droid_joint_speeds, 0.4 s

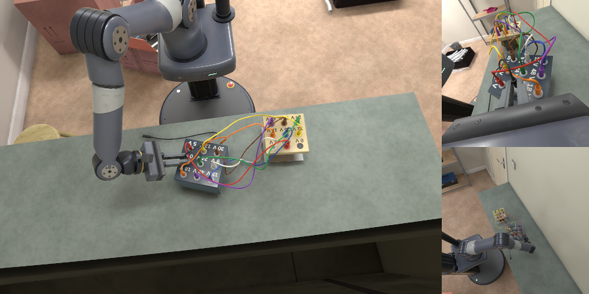R joints 24 61 73 44 89 -144, 506 -30 128, -16 83 -53, 98 19 1, 10. Torso joints 545. Base. Camera 809 127 968, -36 -4 -93, 9 99 -8

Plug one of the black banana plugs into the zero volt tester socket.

[0.00, 0.03, -0.01, 0.00, -0.02, -0.01, 1.00, 0.000, 0.000, 0.000, 0.000]
